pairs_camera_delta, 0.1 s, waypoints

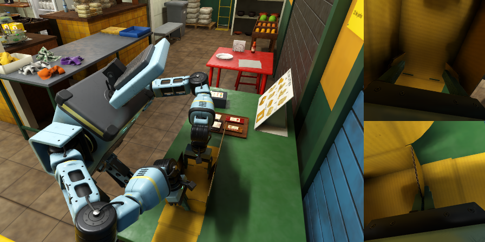R 22 343 884, 39 82 41, -30 54 -79, 3. L 72 221 1028, -1 82 57, -96 -18 24, 97. Base. Camera 810, 1 -82 -57

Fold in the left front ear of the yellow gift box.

R: position x=-1 y=+3 z=+3 rotation rx=-0.3 ry=+0.0 rz=+0.1 grip=-3 | L: position x=-3 y=+6 z=-8 rotation rx=-0.2 ry=+0.3 rz=-0.6 grip=+11 | base forward=+0 left=+0 turn_left=+0.0
